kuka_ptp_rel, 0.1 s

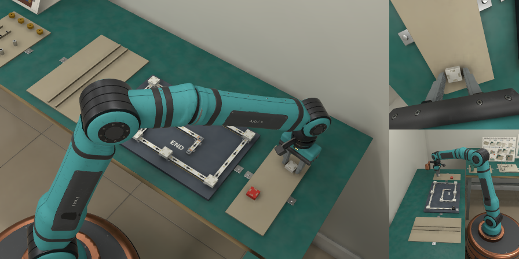R joints 53 16 94 0 69 -31, 504 -596 16, 0 0 -100, 38 92 0, 39. Camera -392 -541 1179, 60 18 -78, 36 -93 7

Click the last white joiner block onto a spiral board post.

PTP_REL {A1 -0.02, A2 0.02, A3 0.02, A4 -0.02, A5 0.06, A6 0.06}
GRIP(0.2)
